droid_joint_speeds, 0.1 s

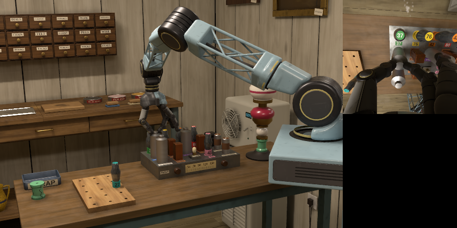R joints 4 62 -49 75 45 64 82, 752 -426 190, -3 -3 -100, -75 -66 4, 16, tips 0 -21 175, 30 97 176, 0 18 177, -30 95 176. Torso joints 563. Base. Camera 44 1346 669, 33 -92 -21, -94 -33 -3

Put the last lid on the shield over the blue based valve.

[0.01, -0.02, -0.01, -0.02, -0.02, 0.03, 0.00, 0.98, 0.000, -0.080, 0.020, 0.000, 0.000, 0.000, 0.000, 0.100, 0.030, 0.000, 0.000, 0.000, 0.000, 0.000, 0.000, 0.00]
